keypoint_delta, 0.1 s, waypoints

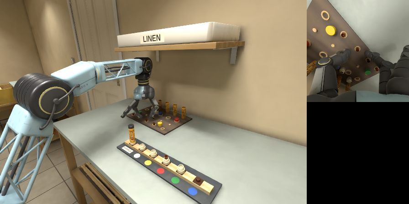R -61 365 816, 0 100 0, -100 0 2, 38, tips 0 -32 176, 30 125 157, 0 30 178, -30 122 159. Camera 416, -2 33 94, 100 5 0

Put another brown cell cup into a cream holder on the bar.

R501507498495500501504500501t500502500i500500500m500497500r500502498
